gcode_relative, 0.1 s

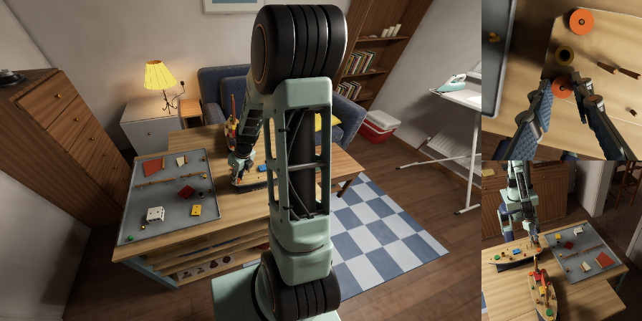R 471 -7 929, 14 8 -99, 49 -87 0, 27. Base. Head -16 45. Camera -2 113 1533, 68 -19 -71, -27 -96 0

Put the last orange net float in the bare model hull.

G91 G1 X0.0 Y0.0 Z0.0 A0.0 B0.0 C0.0 S42.0
